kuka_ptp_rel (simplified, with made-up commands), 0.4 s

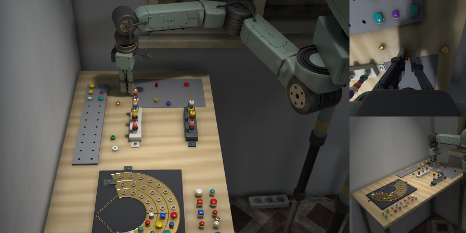R joints 68 99 -88 83 -82 92 -155, 751 -254 834, 1 0 -100, -17 -98 0, 12. Torso joints 582. Camera 652 953 1731, -4 -76 -65, -100 3 2

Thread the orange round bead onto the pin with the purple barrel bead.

PTP_REL {A1 8.01, A2 3.63, A3 5.96, A4 15.28, A5 5.24, A6 2.61, A7 5.33}
GRIP(0.0)
